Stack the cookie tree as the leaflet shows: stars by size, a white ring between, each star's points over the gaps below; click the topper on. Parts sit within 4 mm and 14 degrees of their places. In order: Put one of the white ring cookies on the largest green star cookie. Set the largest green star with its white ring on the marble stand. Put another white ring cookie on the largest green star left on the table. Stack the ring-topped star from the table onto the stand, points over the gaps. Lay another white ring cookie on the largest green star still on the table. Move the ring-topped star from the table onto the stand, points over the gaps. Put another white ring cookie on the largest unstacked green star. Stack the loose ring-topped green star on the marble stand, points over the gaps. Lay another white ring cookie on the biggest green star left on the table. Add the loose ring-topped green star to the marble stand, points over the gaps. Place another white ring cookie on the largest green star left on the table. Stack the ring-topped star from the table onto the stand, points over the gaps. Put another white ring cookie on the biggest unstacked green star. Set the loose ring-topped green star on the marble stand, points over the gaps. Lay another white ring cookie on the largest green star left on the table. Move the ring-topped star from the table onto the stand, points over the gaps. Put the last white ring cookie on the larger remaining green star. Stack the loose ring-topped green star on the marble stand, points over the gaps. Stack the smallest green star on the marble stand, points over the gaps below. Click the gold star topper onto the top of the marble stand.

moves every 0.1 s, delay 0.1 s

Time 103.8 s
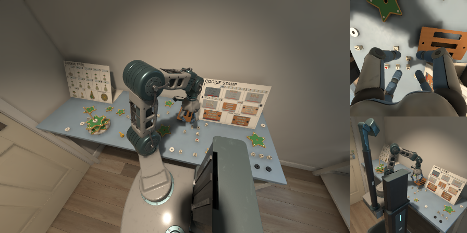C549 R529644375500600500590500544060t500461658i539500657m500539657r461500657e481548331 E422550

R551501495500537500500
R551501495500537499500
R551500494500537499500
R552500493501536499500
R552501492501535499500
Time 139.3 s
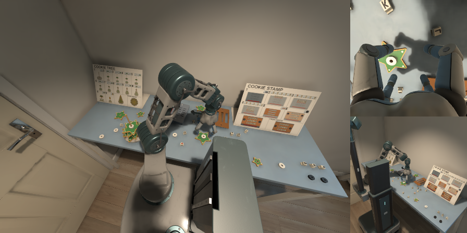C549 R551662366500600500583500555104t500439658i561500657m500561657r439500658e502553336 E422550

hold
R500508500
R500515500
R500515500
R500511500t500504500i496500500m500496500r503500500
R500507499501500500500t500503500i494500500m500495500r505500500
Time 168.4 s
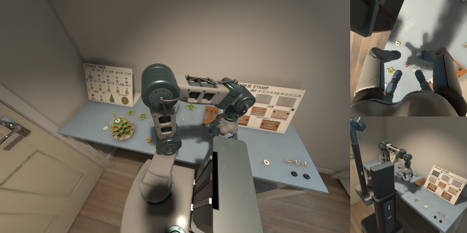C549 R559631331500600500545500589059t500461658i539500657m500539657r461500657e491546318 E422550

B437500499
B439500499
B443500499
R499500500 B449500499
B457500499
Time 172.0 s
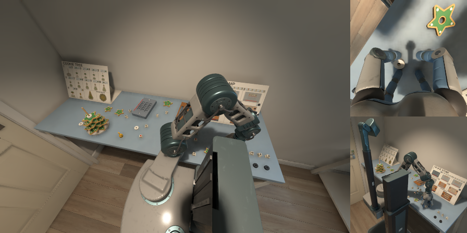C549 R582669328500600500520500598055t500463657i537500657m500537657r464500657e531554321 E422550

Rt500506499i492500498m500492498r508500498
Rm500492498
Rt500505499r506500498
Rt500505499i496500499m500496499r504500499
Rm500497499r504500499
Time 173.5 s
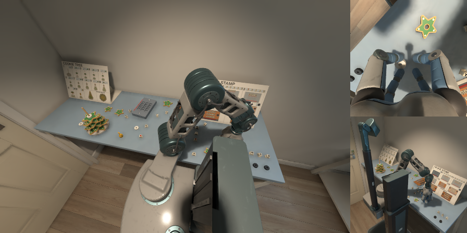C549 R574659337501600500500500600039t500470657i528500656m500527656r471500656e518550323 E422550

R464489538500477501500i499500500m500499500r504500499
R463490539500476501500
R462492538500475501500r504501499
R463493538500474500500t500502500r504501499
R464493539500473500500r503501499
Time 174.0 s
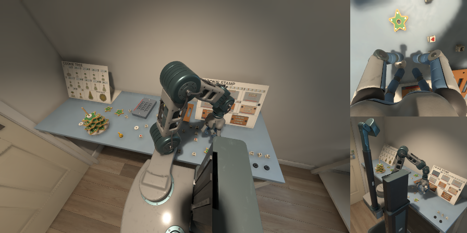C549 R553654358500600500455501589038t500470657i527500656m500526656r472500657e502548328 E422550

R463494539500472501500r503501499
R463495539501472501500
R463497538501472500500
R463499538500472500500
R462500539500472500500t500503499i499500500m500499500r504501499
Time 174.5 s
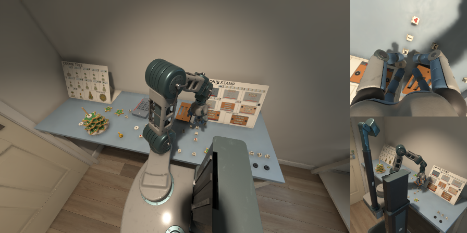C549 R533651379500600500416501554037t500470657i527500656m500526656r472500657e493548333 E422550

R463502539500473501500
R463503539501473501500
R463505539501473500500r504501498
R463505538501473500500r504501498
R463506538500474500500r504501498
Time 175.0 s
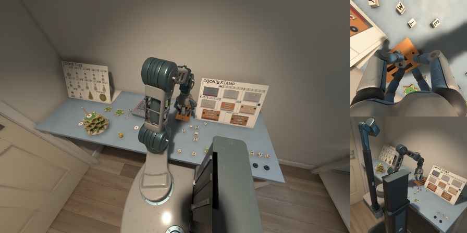C549 R512653400500600500400500504036t500471657i526500656m500526656r472500656e488551343 E422550

R463506538500475500500r504501499
R463507539501475500500r504502499
R463508539501476501500t500501499r504502499
R464509537501478501500r504502498
R466511535501480500500t500501500r504502499
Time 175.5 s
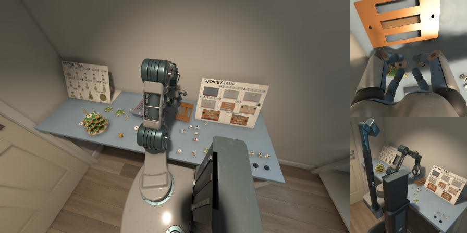C549 R494657419500600499407500463036t500471657i526500656m500525656r472500656e483556355 E422550

R472512529501485500500r504502499
R481514520501491500500r503502499
R491510510501496500500r503502499
R498504503t500503499r502500499
hold
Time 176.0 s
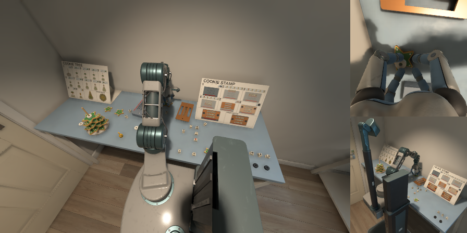C549 R483663430500600500417500445036t500470657i526500656m500525656r473500656e478565366 E422550

hold
R500500500
hold
R500501499
R501505499
R501508498
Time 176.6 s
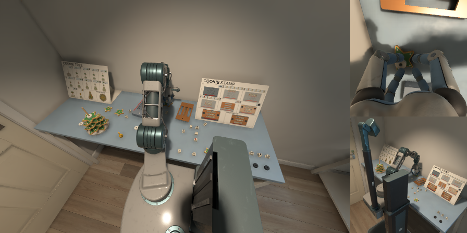C549 R483663430500600500416500445035t500471657i526500656m500525656r472500657e479565366 E422550

R501508499
R501506500
R500503500
Rt500501499
Rt500501500r501500500
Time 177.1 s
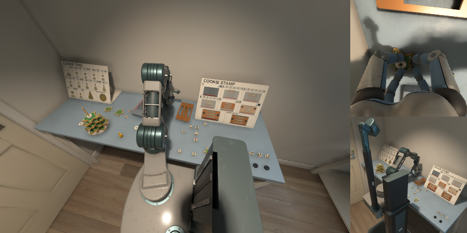C549 R483667429500600500416500445035t500471657i526500656m500525656r472500657e479565367 E422550

Rt500499500i501500500m500501500r499500500
Rt500496500i504500500m500504500r496500500
Rt500495500i506500500m500506500r495500500
hold
Rt500497500i504500501m500504501
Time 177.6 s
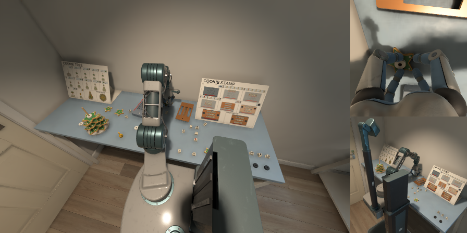C549 R483667430500600500416500445044t500467657i530500656m500529656r468500657e479565367 E422550

Ri503500501m500504501r498500500
Rt500499500i503500501m500504501
Ri503500501m500503501r498500500
Rm500502501
Rm500502501
hold
R500498500t500492500i508500500m500508500r492500500
R500489500t500482500i518500500m500518500r483500500
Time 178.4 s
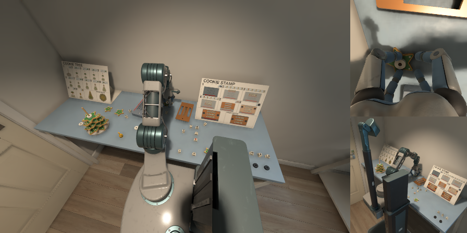C549 R483666430500600500416500445054t500463657i536500657m500537657r463500657e479565367 E422550

R499480497500501500500
R497477490500502500500r489500500
R495482485500503500500
R496500488
R499515495499501500500
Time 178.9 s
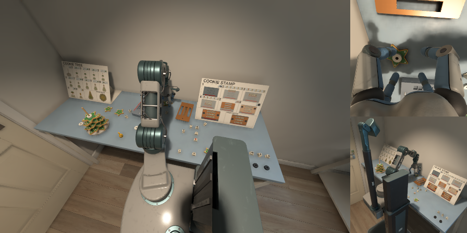C549 R482659425500600501415501448087t500447657i553500657m500553657r448500657e477560361 E422550

R500514499
hold
hold
hold
R500508501
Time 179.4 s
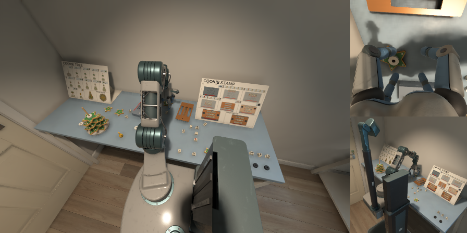C549 R481662425500600500414500448087t500447657i553500657m500553657r448500657e477561362 E422550

R500515501
R500515500
R500511500t500504500i496500500m500496500r503500500
R500508500t500503500i495500500m500495500r505500500
R500506500499500500500t500503500i497500500m500496500r503500500
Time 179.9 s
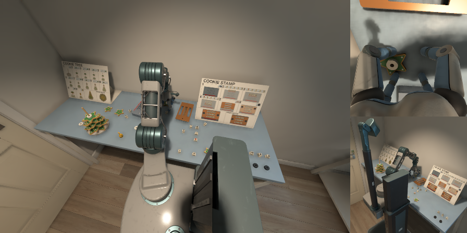C549 R481669425500600500414500448082t500449657i550500657m500551657r449500657e478564365 E422550

Rt500503500i496500500m500496500r504500500
Rt500506500i491500499m500491499r509500499
hold
Rt500506499i492500499m500492499r509500499
Rt500507499i494500499m500493499r508500499
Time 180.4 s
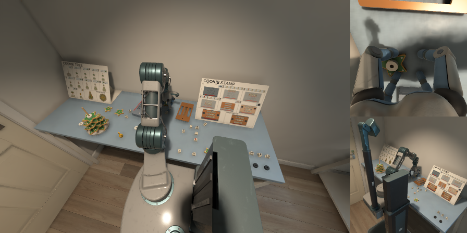C549 R482669425500600499414500448069t500453657i541500656m500542657r456500657e478564366 E422550

Rt500507499i495500499
Ri496500499m500496499r508500499
Rt500506499i497500499m500497499
Ri498500500r509500499
hold
R500499499500500500500
R500496499
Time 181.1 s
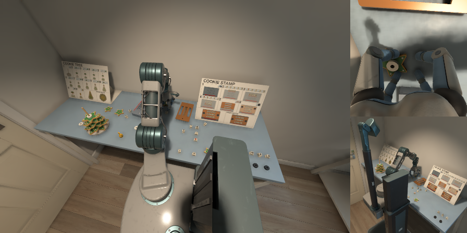C549 R482669425500600500414500448061t500456657i536500656m500536655r457500657e478564365 E422550

R499487499
R496478498500499500500
R490466495500497500500
R484458491500495500500
R479454488500494500500
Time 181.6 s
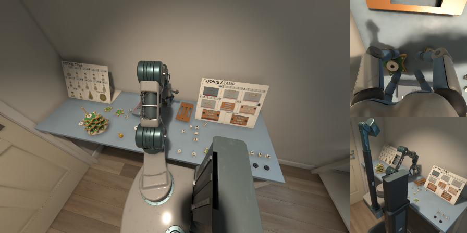C549 R479657423500600500416500446061t500456657i535500656m500536655r457500657e475558358 E422550

R476454487500494500500
R473455487499494500500
R472456486499494500500
R470457485499493500500
R469459484500493500500
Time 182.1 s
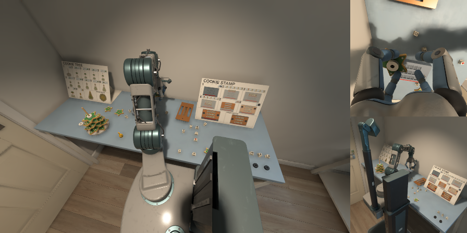C549 R465633416500600500423500437061t500456657i535500656m500536655r457500657e469551344 E422550

R465462483500493500500
R463465482499493500500
R460471480499493500500
R458477478499493500500
R455483477499492500500
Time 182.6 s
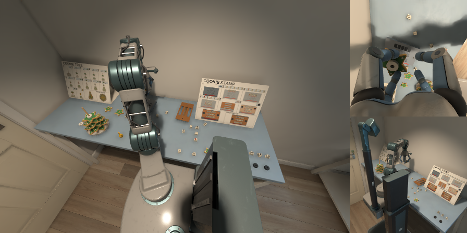C549 R445614406500600500432501427061t500456657i535500656m500536655r457500657e461548335 E422550

R453489476500492500500
R453494476500493501500r509501498
R453498475499493501500
R453501476499493500500r509501498
R452504476500493500500r509501498
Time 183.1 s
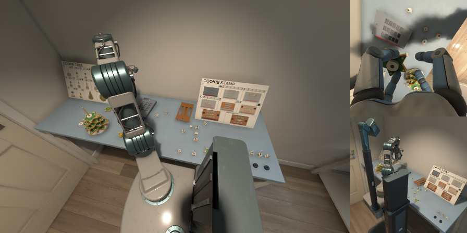C549 R420610392500600500443500418061t500456657i535500656m500536655r457500657e452548328 E422550

R452506475500493500500r509501498
R453507475500493500500r509501498
R453506476500493501500r509501498
R452504476500493501500r509502498
R453501476500494500500r509502497
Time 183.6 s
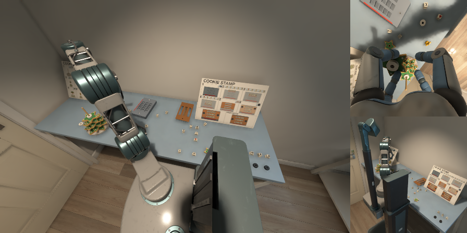C549 R394613379500600500454500411061t500456657i535500656m500536655r457500657e441549325 E422550

R453500475500494500500r509502497
R454500476500494501500r509502498
R457502478500495501500r509502498
R467506483500497500500r509502498
R479509489r509502498
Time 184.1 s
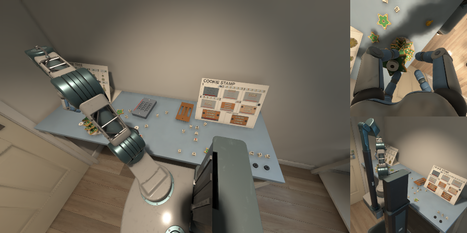C549 R369614366500600500463500407061t500456657i535500656m500536655r457500657e426552324 E422550

R491506495r509502498
Rr509502498
Rr509502498
Rr509502498
Rr509502498
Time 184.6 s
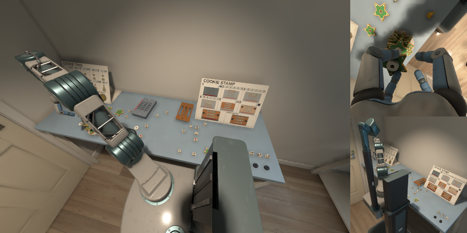C549 R366616364500600500464500407061t500456657i535500656m500536655r457500657e425553323 E422550

Rr509502498
Rr509502498
R500499501t500505500r509502498
Rr509502498
Rr509502498
Rr509502498
Rr509502498
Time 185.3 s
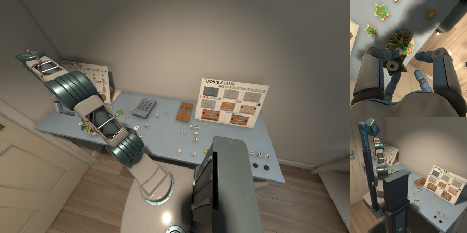C549 R366616364500600500464500407061t500456658i535500656m500536655r458500657e425553324 E422550

R500502500r509502498
R501504500r509502498
R501505500r509502498
R501505500r509502498
R500506500500501500500r509502498
R500505500r509502498
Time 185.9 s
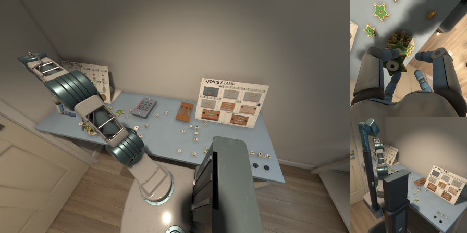C549 R366618364500600500464500407061t500455658i535500656m500536655r458500657e425553324 E422550

R500504500r509502498
R500504500r508502498
R500505500r508502498
R500505500r508502498
R500508500r509502498
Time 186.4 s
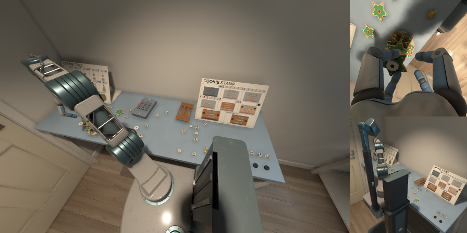C549 R366621364500600500463500407061t500455658i535500656m500536655r458500657e425553324 E422550

R500513500r509502498
R500521500r508502498
R500528500r508502498
R500528500r508502498
R500522500r508502498
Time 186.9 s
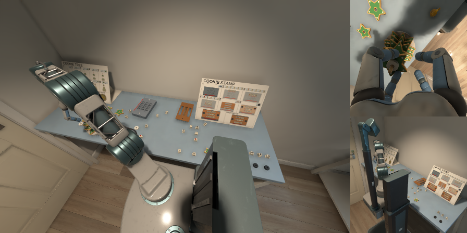C549 R366630364500600500463500407061t500455658i535500656m500536655r458500657e424553324 E422550

R501514499t500503499r504501499
Rt500499500r501500500
R500500500t500498500i502500500m500502500r498500500
Rt500496500i505500500m500505500r496500500
Rt500493500i512500501m500511501r492500500
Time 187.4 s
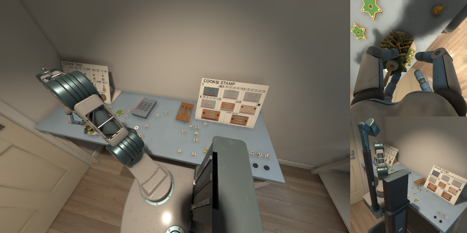C549 R366637364500600500463500407064t500453658i536500656m500536655r456500657e424554325 E422550

R500500500t500493499i512500501m500512501r491500500
Rt500498499i510500501m500510501r495500500
Rt500501500i506500501m500506501r499500500
hold
Rm500502501
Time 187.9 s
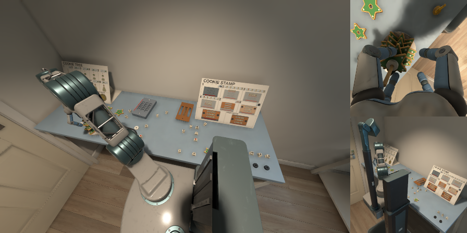C549 R366637364500600500463500407082t500449658i549500657m500549657r449500657e424554325 E422550

hold
Ri501500500
hold
R501496497t500497500i504500500m500504500r497500500
R504489492i504500500
R511486486500503500500r497500500
R520488483500509500500
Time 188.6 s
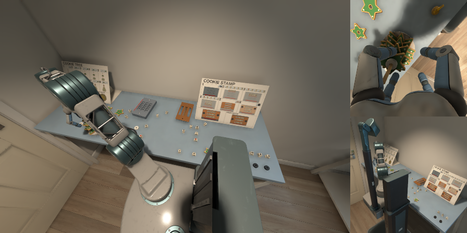C549 R367634362500600500462500407088t500447658i553500657m500553657r447500657e427552322 E422550

R530491487500516500500t500512500i488500500m500488500r512500500
R539495495500523500500i488500500m500488500r512500500
R546498502500528500500t500512500i488500500m500488500r512500500
R550498505499533499500i495500500m500495500r505500500
R551501507499536499500t500501500i499500500m500499500r501500500
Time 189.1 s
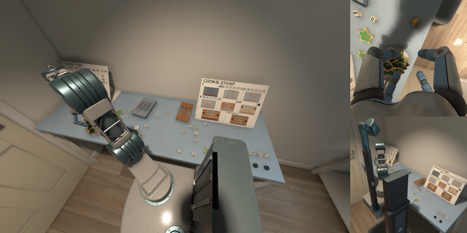C549 R387630358499600500429500429065t500459658i542500657m500543657r458500657e443546314 E422550

R551508510500537499500t500505499i494500499m500494499r506500499
R548517511500538499500t500501500i498500500m500497500r502500500
R543527512500539499500t500504499i495500499m500495499r504500499
R537534513500537500500t500499500i501500500m500500501r499500500
R532538512500534500500m500501500
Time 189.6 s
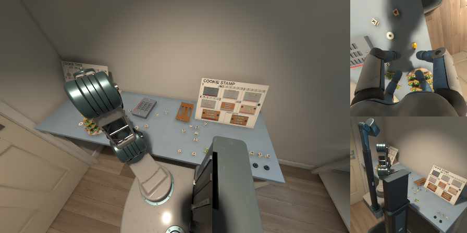C549 R412639364500600500400500494057t500462657i538500657m500538657r462500657e451546311 E422550

R528537511500531499500r499500501
R522535509500527499500m500501500
R516532507501520500500t500499500
R511527504501512500500
R506518502500506500500
